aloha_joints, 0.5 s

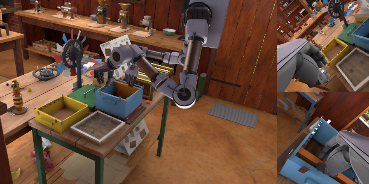R joints -1 7 96 45 -84 -74, 395 -202 176, 1 4 -100, 27 96 4, 11, tips 15 35 124, 22 61 125, 5 61 125, -11 40 66, -27 37 59. L joints -6 36 132 43 -75 -2, 432 299 407, 8 -5 -100, -87 48 -10, 23, tips 15 -28 124, 22 -66 125, 5 -66 125, -11 -40 66, -27 -38 59. Torso joints 788. Base. Camera 60 1400 962, 16 -88 -46, -97 -22 8
[-0.111, 0.633, 2.311, 0.754, -1.306, -0.035, 0.24, 0.015, -0.028, 0.124, 0.022, -0.066, 0.125, 0.005, -0.066, 0.125, -0.011, -0.040, 0.066, -0.027, -0.038, 0.059, -0.016, 0.124, 1.675, 0.784, -1.461, -1.297, 0.12, 0.015, 0.035, 0.124, 0.022, 0.061, 0.125, 0.005, 0.061, 0.125, -0.011, 0.040, 0.066, -0.027, 0.037, 0.059, 0.788, 0.000, 0.000, 0.000]

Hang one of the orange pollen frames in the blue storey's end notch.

[-0.111, 0.634, 2.311, 0.754, -1.306, -0.035, 0.24, 0.014, -0.028, 0.124, 0.022, -0.066, 0.125, 0.005, -0.066, 0.125, -0.012, -0.041, 0.065, -0.027, -0.038, 0.059, -0.020, 0.125, 1.701, 0.785, -1.476, -1.281, 0.21, 0.015, 0.029, 0.125, 0.022, 0.064, 0.125, 0.005, 0.063, 0.125, -0.011, 0.040, 0.066, -0.027, 0.037, 0.059, 0.788, 0.000, 0.000, 0.000]
